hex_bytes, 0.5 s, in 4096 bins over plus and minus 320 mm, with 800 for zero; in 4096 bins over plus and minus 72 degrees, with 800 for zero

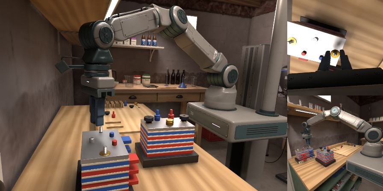R -123 157 485, 0 100 0, -63 0 78, 23. Base. Camera 1180, 1 17 99, 100 -4 0

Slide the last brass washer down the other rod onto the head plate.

7D080080B800800800CF6800800800
